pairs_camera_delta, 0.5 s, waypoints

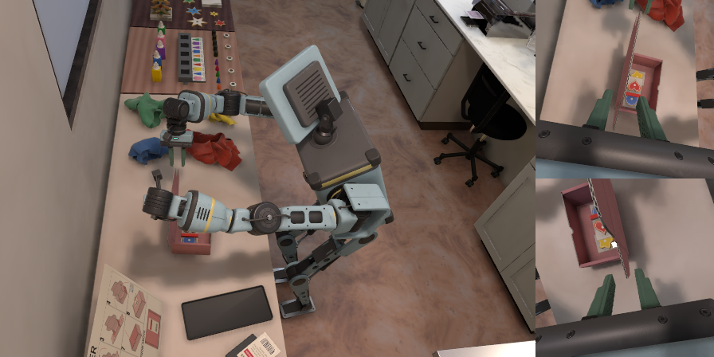R -336 -59 1551, -7 89 45, -100 -5 -7, 30. L -320 84 1330, -11 9 99, 99 5 11, 36. Base. Camera 1382, 13 -65 -75

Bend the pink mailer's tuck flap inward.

R: position x=-4 y=+34 z=+15 rotation rx=+0.0 ry=-2.0 rz=+0.9 grip=-23 | L: position x=-8 y=+1 z=+61 rotation rx=-0.8 ry=-0.6 rz=-0.2 grip=-27 | base forward=+0 left=+0 turn_left=+0.0
